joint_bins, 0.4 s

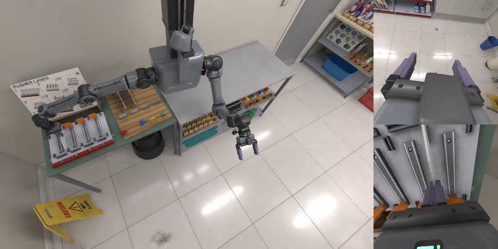R joints -3 90 -99 24 28 63 -74, 44 -919 939, 0 0 -100, 15 -99 0, 3. L joints 33 2 -9 105 21 -86 -11, 674 219 1147, 78 0 -62, 0 -100 0, 94. Torso joints 457. Base. Camera 851 -274 2075, -46 20 -87, 34 94 4

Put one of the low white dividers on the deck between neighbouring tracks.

128 122 131 124 120 127 123 0 128 128 128 128 128 128 128 255 128 128 128 128
